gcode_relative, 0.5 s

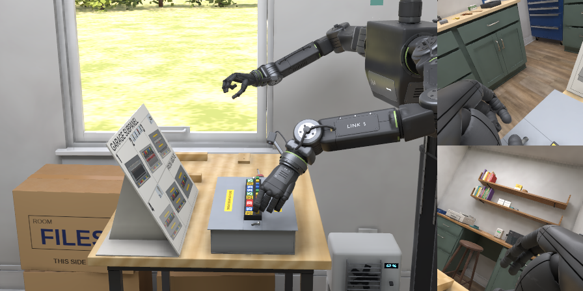R 503 -470 190, 61 43 -67, 74 0 67, 24, tips 12 21 104, 20 57 105, 5 57 105, -8 34 55, -18 33 50. L 593 445 101, 37 -23 -90, -53 -85 0, 8, tips 15 -25 90, 15 -54 91, 5 -37 62, -8 -34 55, -18 -33 50. Base. Camera 861 1698 619, -14 -95 -27, -99 15 -1

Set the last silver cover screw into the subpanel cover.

T2 G91 G1 X-0.2 Y0.1 Z-9.4 A0.0 B0.2 C0.3 S8.0
